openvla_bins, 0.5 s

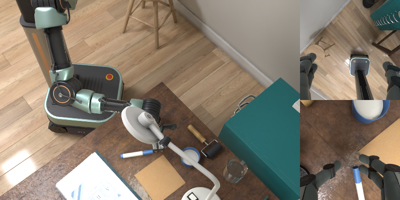R 37 175 1443, 15 58 80, 3 81 -59, 34, tips 0 -26 145, 12 25 146, -12 25 147. L 281 -709 1410, -3 48 87, -9 87 -49, 126, tips 0 75 145, 12 -74 147, -12 -74 147. Camera 1404, 2 -49 -87

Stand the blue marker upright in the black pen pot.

97 144 121 146 80 127 69 128 128 128 128 128 128 128 128 128 128 128 128 128 128 128 255 128 128 128 128 128 128 128 128 128
